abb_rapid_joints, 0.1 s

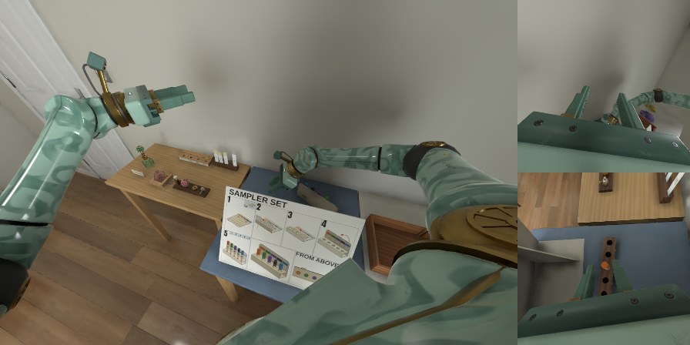R joints 58 62 -82 88 -90 43 -56, 491 -303 148, 32 49 -81, 83 -56 -1, 30. L joints 67 10 -42 71 132 -60 142, 566 -83 537, 7 -100 3, -100 -7 5, 50. Torso joints 437. Base. Head -28 45. Camera 109 -38 697, 62 -33 -71, -47 -88 0
T_ROB_R: MoveAbsJ [58.0,62.2,-82.5,88.3,-90.3,42.8,-55.8], vmax, fine, tool0;
T_ROB_R: g_MoveTo 30.5;
T_ROB_L: MoveAbsJ [67.1,9.7,-41.7,70.7,132.2,-59.8,141.9], vmax, fine, tool0;
T_ROB_L: g_MoveTo 50.3;
Set_torso [436.9];
Set_base [0.0,0.0,0.0];
Set_head [-28.0,45.0];

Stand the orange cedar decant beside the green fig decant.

T_ROB_R: MoveAbsJ [57.4,58.4,-82.4,84.2,-89.0,43.9,-60.6], vmax, fine, tool0;
Set_base [0.2,0.0,0.0];
Set_head [-27.9,45.0];
